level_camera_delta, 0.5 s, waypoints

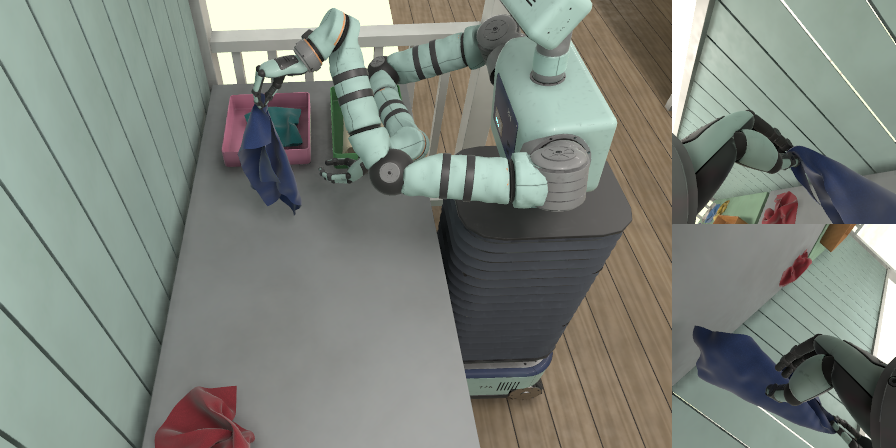R -38 867 907, -92 17 35, -36 0 -93, 21, tips 13 23 105, 18 56 106, 3 56 105. L -164 653 880, -44 88 -17, 76 47 46, 0, tips 13 -31 105, 18 -42 105, 3 -40 107. Base. Camera 1067, -1 76 65, 100 2 0

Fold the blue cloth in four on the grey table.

R486498474504506508495t500502500i500497500m500498499 L500500500t502485495i500509497m501506497 B500500500
